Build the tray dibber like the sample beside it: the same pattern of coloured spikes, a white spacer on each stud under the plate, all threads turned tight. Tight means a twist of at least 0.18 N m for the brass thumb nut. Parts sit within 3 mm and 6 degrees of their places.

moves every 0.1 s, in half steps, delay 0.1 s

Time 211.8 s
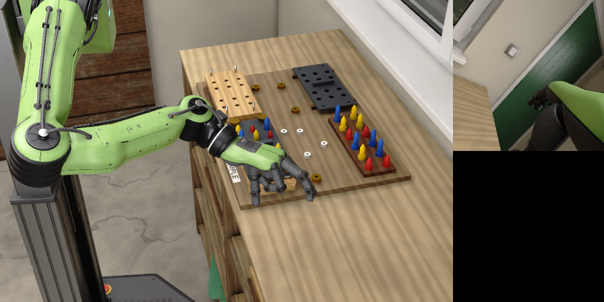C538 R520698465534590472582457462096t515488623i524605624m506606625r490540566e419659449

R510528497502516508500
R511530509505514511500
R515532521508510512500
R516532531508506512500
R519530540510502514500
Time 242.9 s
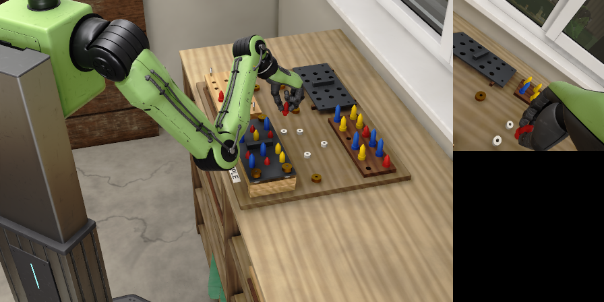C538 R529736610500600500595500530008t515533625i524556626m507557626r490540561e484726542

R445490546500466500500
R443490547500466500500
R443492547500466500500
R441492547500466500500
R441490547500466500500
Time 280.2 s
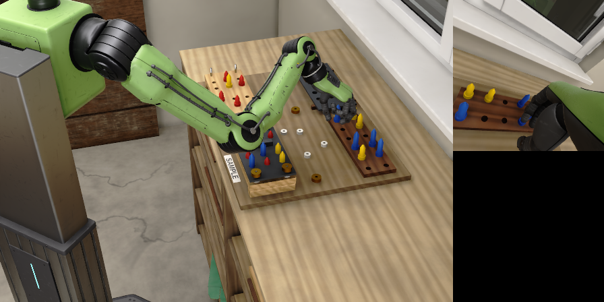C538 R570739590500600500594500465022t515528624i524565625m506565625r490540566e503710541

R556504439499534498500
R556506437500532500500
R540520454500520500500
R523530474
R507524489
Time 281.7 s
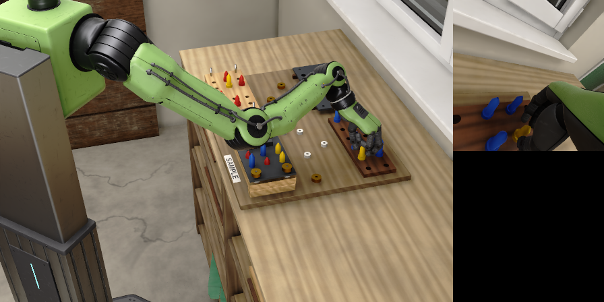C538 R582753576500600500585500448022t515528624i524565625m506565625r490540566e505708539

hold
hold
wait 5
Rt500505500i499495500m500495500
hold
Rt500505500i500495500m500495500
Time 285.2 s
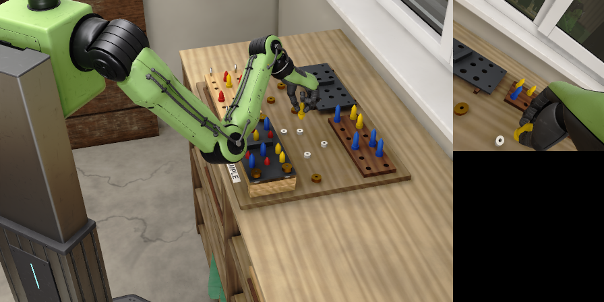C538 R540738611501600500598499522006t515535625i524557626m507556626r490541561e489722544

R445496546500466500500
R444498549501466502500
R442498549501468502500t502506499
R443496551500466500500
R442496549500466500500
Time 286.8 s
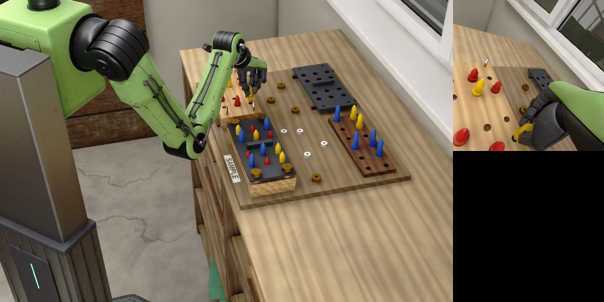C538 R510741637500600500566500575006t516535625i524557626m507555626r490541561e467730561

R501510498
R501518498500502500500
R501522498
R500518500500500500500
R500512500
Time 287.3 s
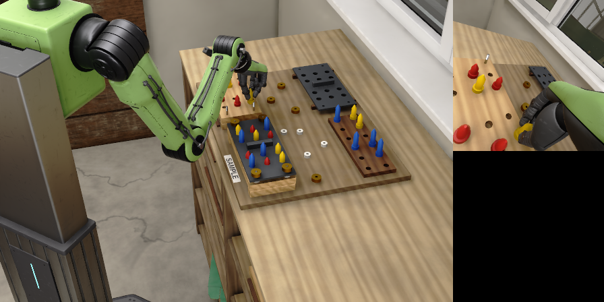C538 R510745636500600500566500575006t516535625i524557626m507555626r490541561e466731559

hold
R500502500
hold
Rt501505499i499497499m500498499
Rt500502500i500499500m500499500
Rt500499500i500501500m500501500
Rt500498500i500502500m500502500
Rt500497500i500504500m500504500
Rt500496500i500505500m500505500
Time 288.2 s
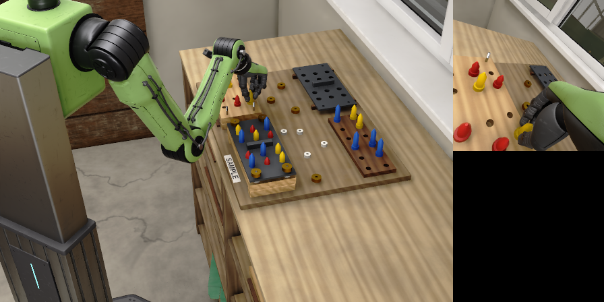C538 R510746636500600500566500575012t515532625i524560626m507558626r490541561e466731559

Rt500494500i500507500m500509500r500499502
Rt500496499r500499504
Rt500498499i500503499r500499504
Rr500500503
R500496500m499500500
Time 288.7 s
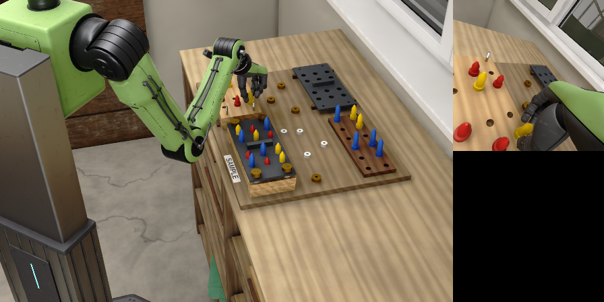C538 R510746636500600500566500575023t515528624i524566625m507566626r490540565e466731559

R500478500r500500501
R504458501500504500500
R530456495500514500500
R560466490500524500500
R584482487500530500500
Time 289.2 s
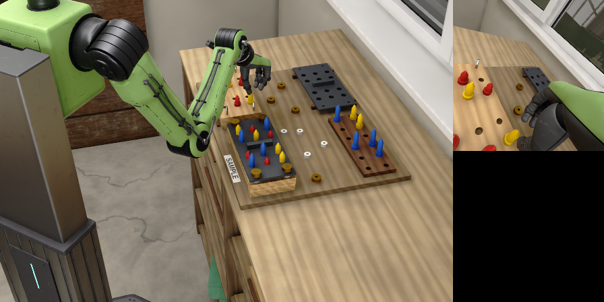C538 R518737635500600500575500566023t515528624i524566625m506566626r490540566e472728562

R596498485500532500500
R601504481500532500500
R603504481500532500500
R603502481499530498500
R603504481499528498500
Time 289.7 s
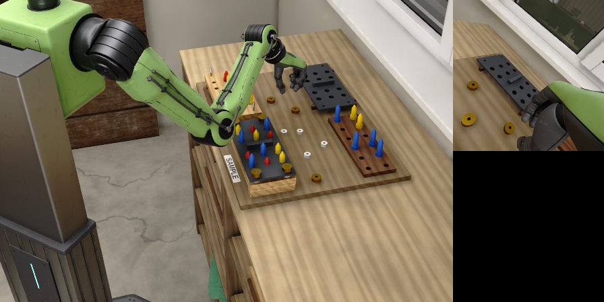C538 R545738631500600500591501542023t515528624i524566625m506566626r490540566e487719562

R605504480501526498500
R605504480501524498500
R602504479499520498500
R600502480499516498500
R597504483499510498500
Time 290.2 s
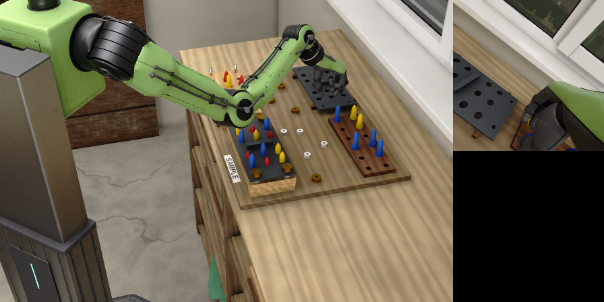C538 R570739626500600500597500525023t515528624i524566625m506566626r490540566e499707565

R589508483499506498500
R561520487
R529532493
R510524497499498498500
hold
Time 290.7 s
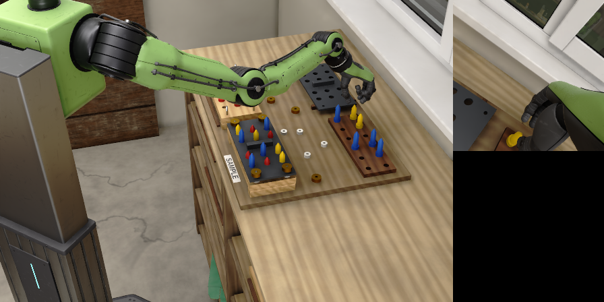C538 R584744624500600500597500523023t515528624i524566625m506566626r490540566e505697569

hold
hold
hold
R500500500500500500500
R500504500
R500514500
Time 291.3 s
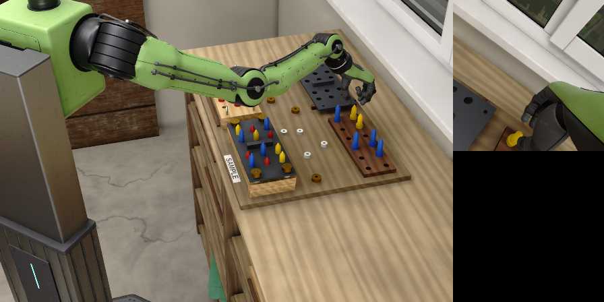C538 R585745624500600500597500523023t515528624i524566625m506566626r490540566e504698569

R500524500500498500500
R500532500
R498532501500498500500
R498528501500498500500
R498518501500498500500
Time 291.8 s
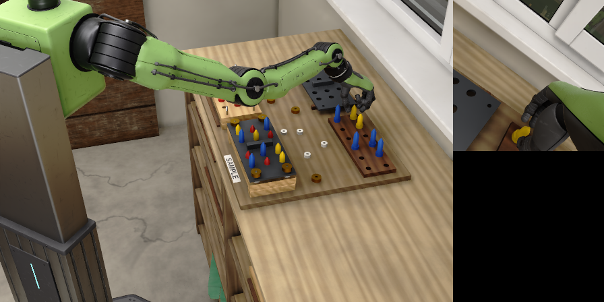C538 R584752623500600500597500525023t515528624i524566625m506566626r490540566e504698570

R500506500
hold
hold
Rt500504500i500497500m501495499
Rt500505500i500496500m501494499
hold
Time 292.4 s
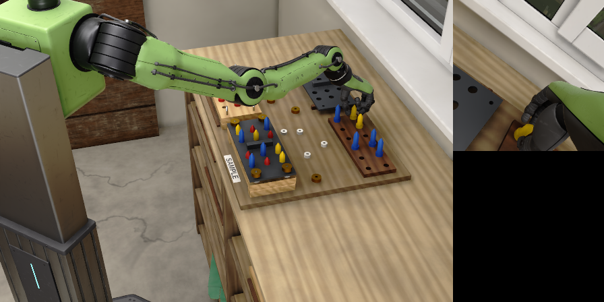C538 R585753623500600500597500525017t515531624i524564625m507562625r490540566e504698570

Rt500505500i500496500m500495500
Rt499504500i500496500m500496500
Rt499504500i500496500m500496500
Ri500496500m500495500
Rt500500499i499495500m499500500
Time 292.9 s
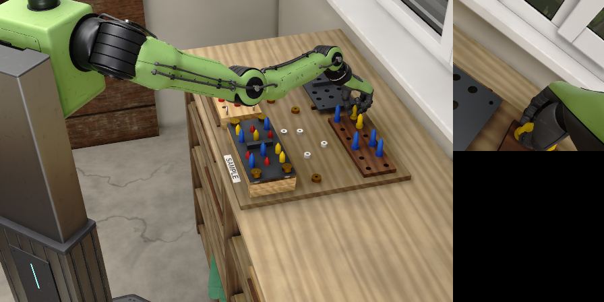C538 R585753623500600500597500525008t515534625i524558625m507556626r490540566e504698570

Ri499495500
Rt501506498i499499499m500498499
R498498501t501508498m500497499r500500498
R498482501500502500500r500500497
R498462501t500506499i500498499
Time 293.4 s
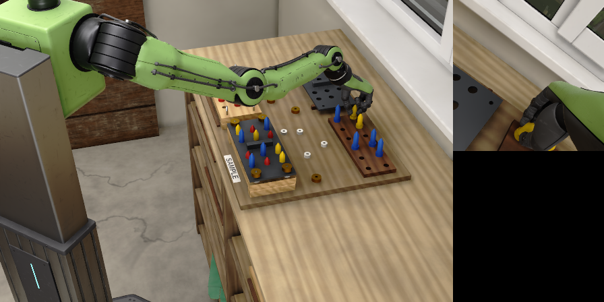C538 R584752624500600500597500525007t515536624i524558625m506556625r490540564e504698570

R489442504500504500500r500500497
R473432508r500501498
R445446517500498500500
R417472523500492500500
R402490528500486500500
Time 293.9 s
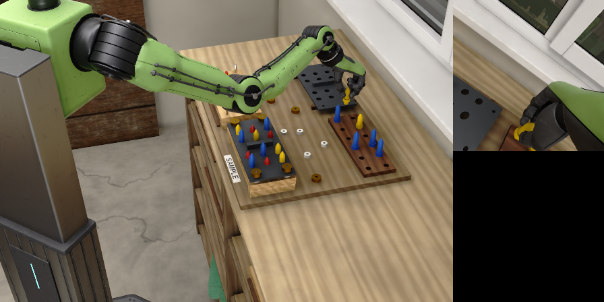C538 R571738627501600500596499527007t515536624i524558625m506556625r490541561e500705566

R399496531500482500500
R399498531499478502500
R399500531499474502500
R399500533500472500500
R399498533500470500500
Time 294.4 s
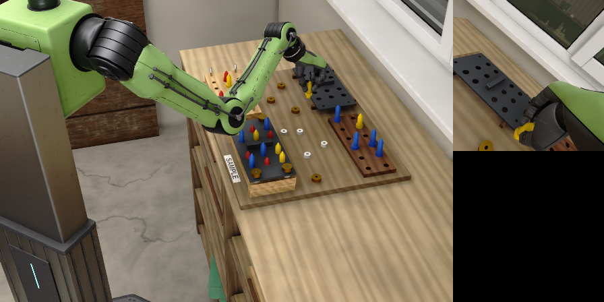C538 R544737635501600500588499548007t515536624i524558625m506556625r490541561e489717564

R401498531499470502500
R401498531499468502500
R401498533500466500500
R403498532500466500500
R408500528501468502500
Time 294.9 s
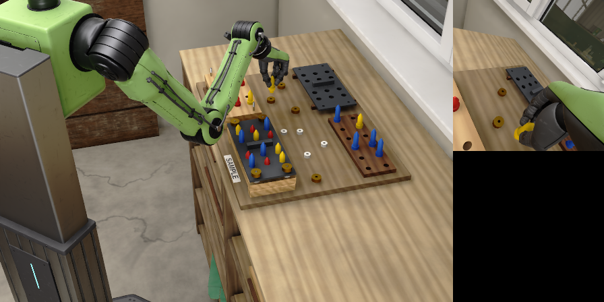C538 R518737643501600500569499572007t515536624i524558625m506556625r490541561e474725567

R418504525501470502500
R443518518500478500500
R469530509500488500500
R487524504
hold
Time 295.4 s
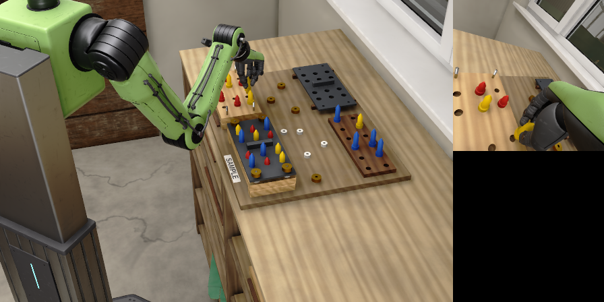C538 R508741645500600500559500581007t515536624i524558625m506556625r490541561e465728568

hold
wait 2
R502510499
R501518498t499504499m500496498r500500499
R501524498
R500520500
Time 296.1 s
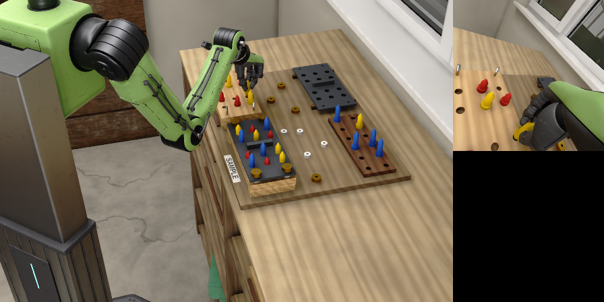C538 R508744645500600500559500581007t515535625i524558625m506556625r490541561e464729567

R500512500500500500500
hold
R500502500
hold
hold
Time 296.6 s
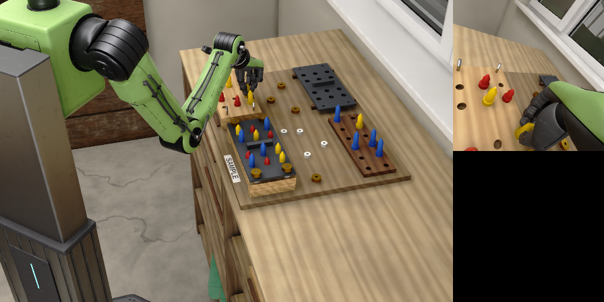C538 R508746645500600500559500581007t515535625i524558625m506556625r490541560e464729567

hold
Rt500503500i500499500m500499500
Rt501500500i500499500m500499500
Rt500499500i500502500m500502500
Rt500497500i500503500m500503500
Rt500496500i500505500m500505500
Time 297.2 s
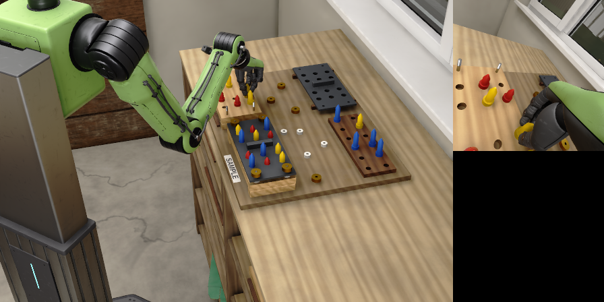C538 R508746645500600500559500581010t515533625i524559625m506557625r490541560e464729567

Rt500494499i500507500m500507500r500500501
Ri500504500m500506500r500499503
Rr500499504
Rt500499500i499501500m500502500r500499504
Rr500500503
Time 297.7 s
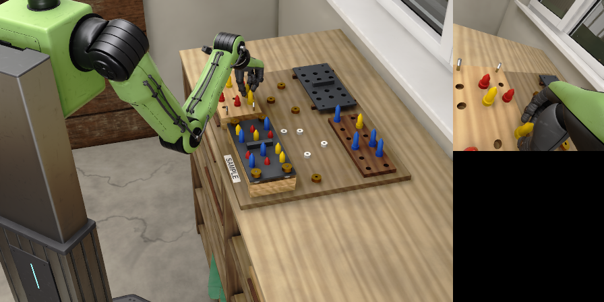C538 R508746645500600500559500581022t515528624i524565625m506565625r490540564e464729567

R500488500
R500466500
R515452495500506500500
R541452485500518500500
R563468474500528500500
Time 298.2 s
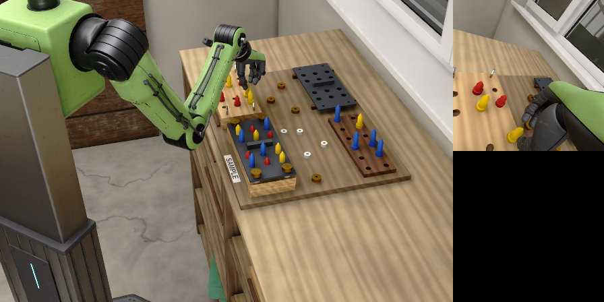C538 R512738644500600500564500577023t515528624i523565625m506565625r490540566e469727568

R578488468500532500500
R585502463500534500500
R589504462500534500500
R591504462500534500500
R594504459500534500500
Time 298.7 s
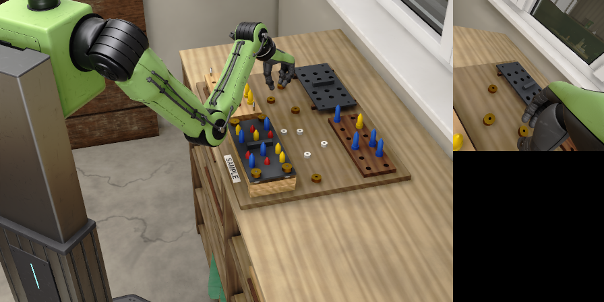C538 R534737635500600500584500554023t515528624i523566625m506565625r490540566e483722563

R598504457500534500500
R598504457500534500500
R600504457500532500500
R598504457499530498500
R600502457499528498500
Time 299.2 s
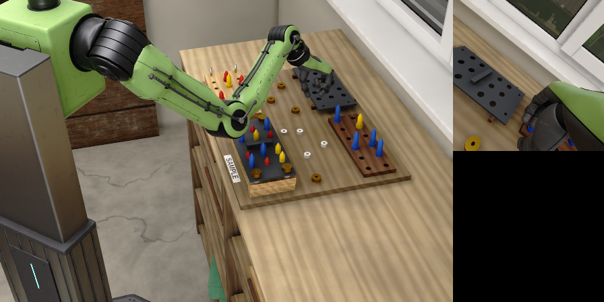C538 R563739623499600500597501523023t515528624i523566625m506565625r490540566e496713560

R600502457499524498500
R596504458499520498500
R590506458499516498500
R570514468499510498500
R542528479
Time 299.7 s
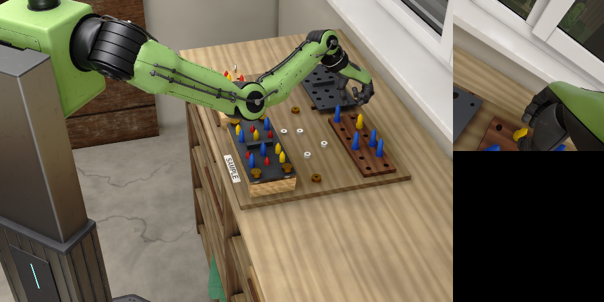C538 R586741613499600500600501508023t515528624i523566625m506565625r490540566e505701562

R518530490
hold
hold
hold
R500500500500500500500
